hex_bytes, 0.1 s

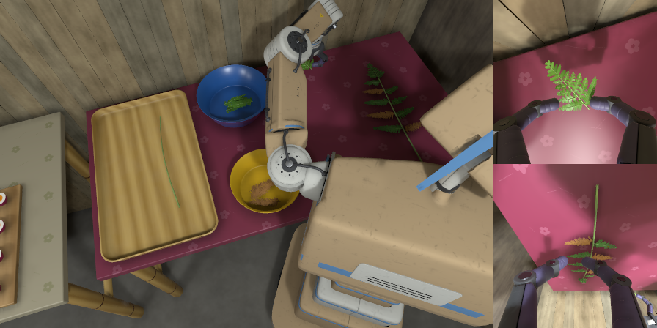R 522 818 578, -8 91 41, -98 0 -18, 20, tips 0 -19 146, 0 18 147. L 162 899 883, 0 97 23, 100 0 3, 40, tips 0 28 130, 0 -29 130. Base. Camera 949, -5 88 48, 100 6 0

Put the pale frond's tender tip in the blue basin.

800800800800800800D638008008008008008007EC7A479D7F37FF7FDCD5800800800800800800800800800
